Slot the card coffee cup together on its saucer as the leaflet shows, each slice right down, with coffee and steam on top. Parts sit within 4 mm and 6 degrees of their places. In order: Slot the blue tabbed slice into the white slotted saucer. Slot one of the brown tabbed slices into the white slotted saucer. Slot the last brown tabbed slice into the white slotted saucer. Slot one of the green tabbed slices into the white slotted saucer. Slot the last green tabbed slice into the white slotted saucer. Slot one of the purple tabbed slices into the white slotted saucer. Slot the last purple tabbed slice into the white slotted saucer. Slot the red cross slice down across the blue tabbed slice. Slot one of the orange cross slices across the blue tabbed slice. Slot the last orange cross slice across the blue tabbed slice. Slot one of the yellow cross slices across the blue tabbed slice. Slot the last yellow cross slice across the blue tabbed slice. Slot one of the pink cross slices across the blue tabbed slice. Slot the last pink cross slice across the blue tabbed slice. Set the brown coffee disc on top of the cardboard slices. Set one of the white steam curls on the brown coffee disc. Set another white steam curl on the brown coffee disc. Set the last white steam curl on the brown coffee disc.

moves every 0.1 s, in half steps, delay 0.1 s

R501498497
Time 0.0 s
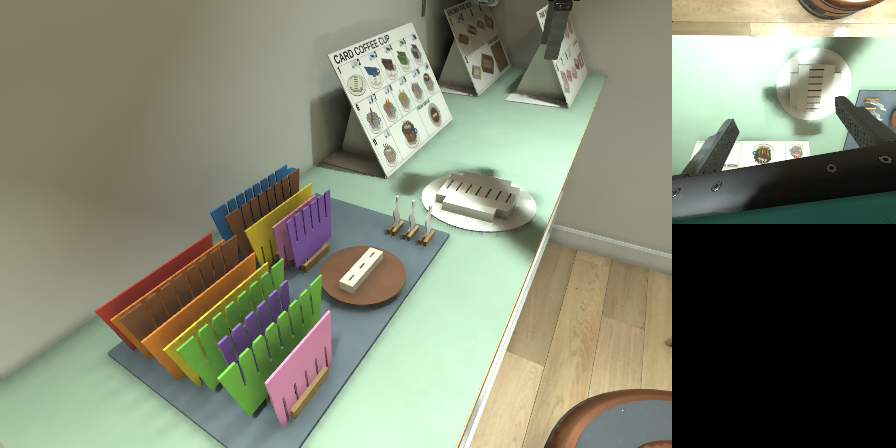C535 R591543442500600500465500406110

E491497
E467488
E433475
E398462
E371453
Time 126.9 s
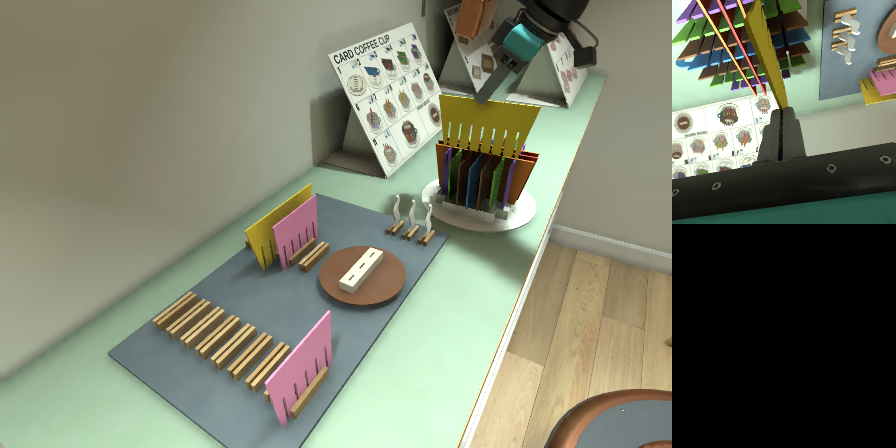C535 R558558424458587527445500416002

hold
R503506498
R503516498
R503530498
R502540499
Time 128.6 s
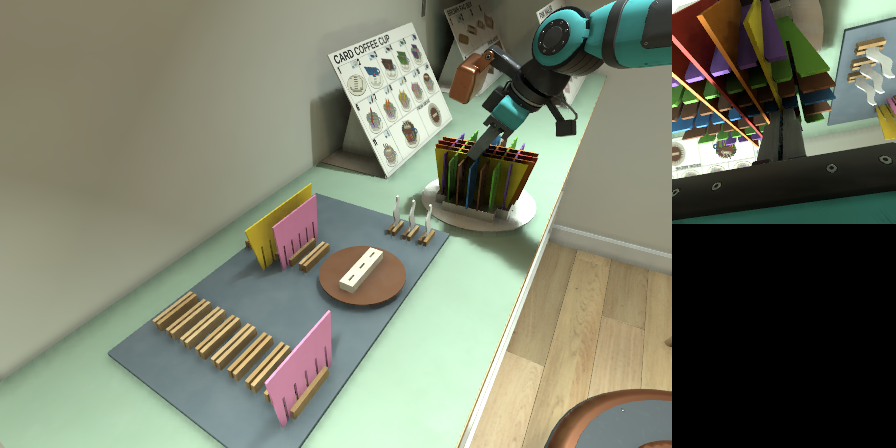C535 R558584424458587527445500416002

hold
R502500499500500500515
R502500499500500500508
hold
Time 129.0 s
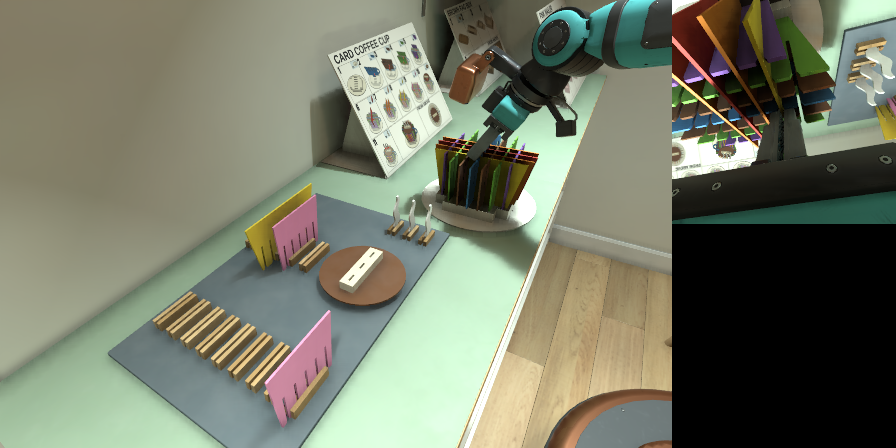C535 R558584424458587527445500416013

hold
R502492499
R499472498
R495450497
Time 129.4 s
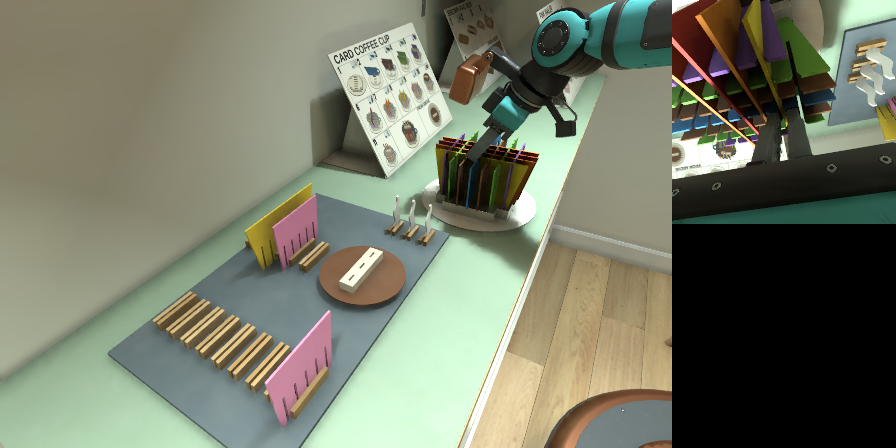C535 R558584424458587527445500416009

R478442492501508502500
R460450488501518502500
R439468482500532500500
R425482479500542500500
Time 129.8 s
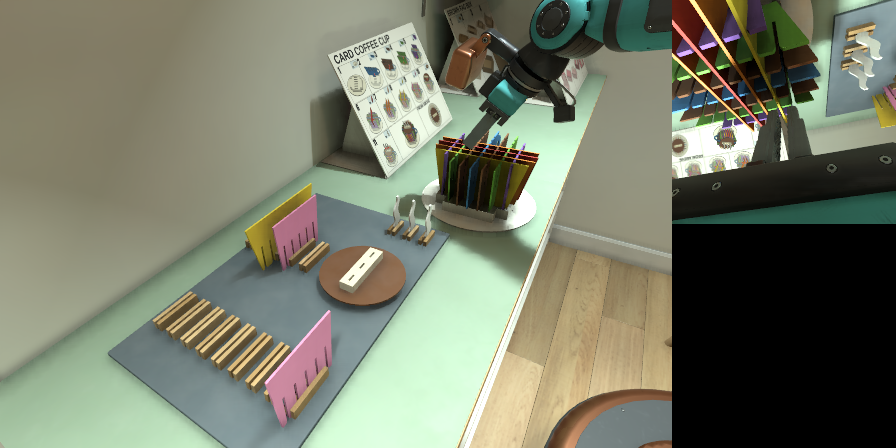C535 R553576423460587530439500421009

R415490475500548500500
R408494474501552501505
R403496472502552501500
R400496470502552501500
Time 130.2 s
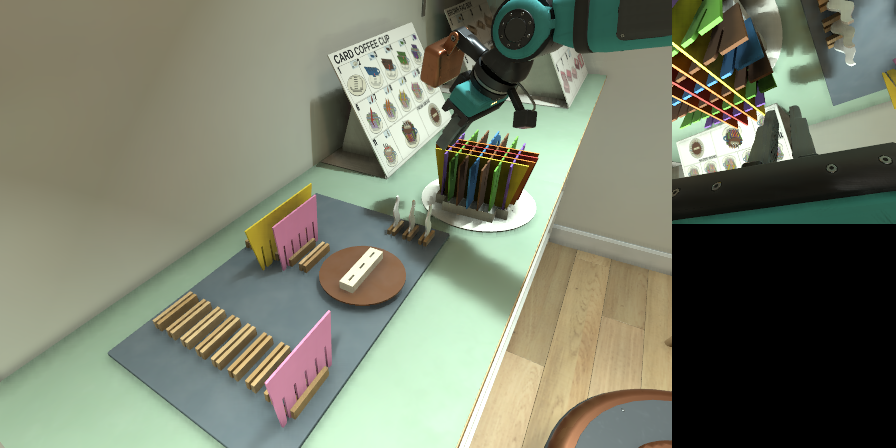C535 R540575420470587539421500439014

R401496470502552501500
R401498469500554500500
R400498469500554500500
R401498469499554502500
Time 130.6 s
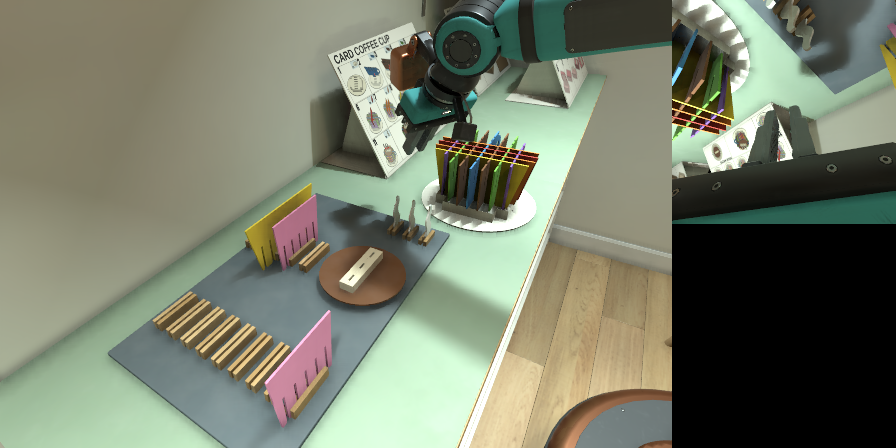C535 R525575415482587546407501463014

R401498468501554502500
R401496468502554502500
R402498467500552500500
R400498467500552500500
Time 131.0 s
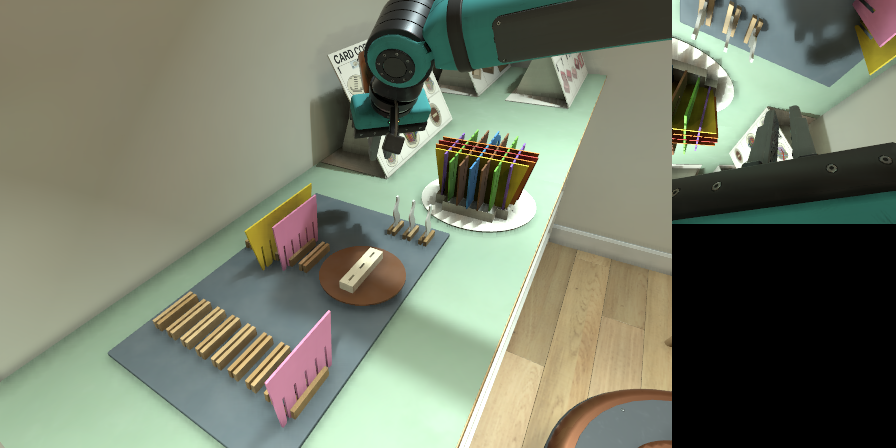C535 R509575411495587550400500491014

R402498466500552500500
R402498466500554500500
R403498467500554500500
R403500465500554500500
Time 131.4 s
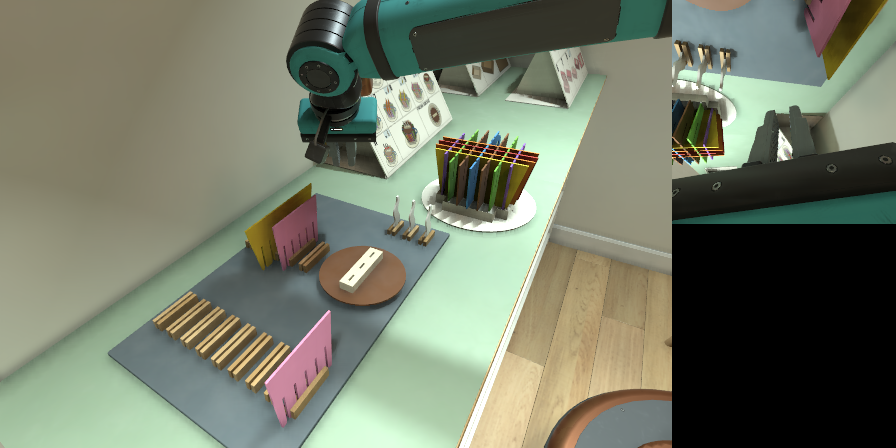C535 R494575406509587549402500519014

R412500467500552500500
R421500469500552500500
R433504473500548500500
R440510477500542500500
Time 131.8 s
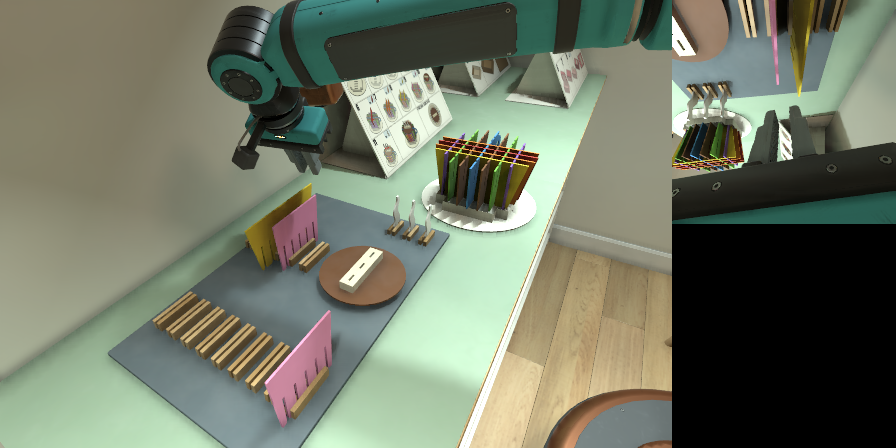C535 R481575401522587545411500545014

R445526480499530498500
R451538483
R466534488
R482522494
